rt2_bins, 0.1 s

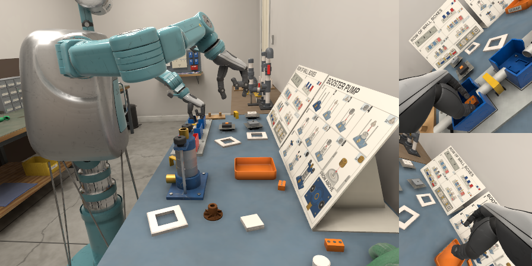R 516 -263 233, 0 0 -100, 100 0 0, 33, tips 15 13 124, 15 80 125, 6 44 74. L 473 154 40, -1 -2 -100, -94 33 0, 7, tips 15 -30 125, 16 -61 126, 7 -44 68. Base. Camera 241 -1037 382, 19 93 -31, 97 -22 -7

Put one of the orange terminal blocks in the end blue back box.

0 128 128 128 128 128 128 167 128 128 128 128 128 128 128 128 128 128 128 131 128 128 128 215 128 129 128 128 127 128 128 128 130 128 128 128
